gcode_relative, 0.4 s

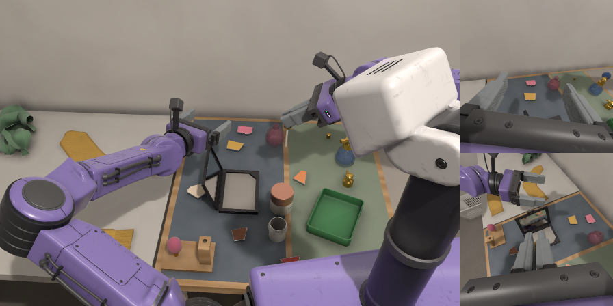R 528 -2 278, 35 70 -62, 89 -45 -1, 9. L 644 167 202, 78 -57 -26, -60 -80 -1, 94. Base. Camera -184 234 876, 72 -10 -69, -16 -99 -1

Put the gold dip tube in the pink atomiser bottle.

T1 G91 G1 X0.0 Y0.0 Z-3.5 A0.0 B0.0 C0.0 S0.0
T2 G91 G1 X24.4 Y-78.0 Z-52.9 A0.9 B2.1 C3.1 S94.0
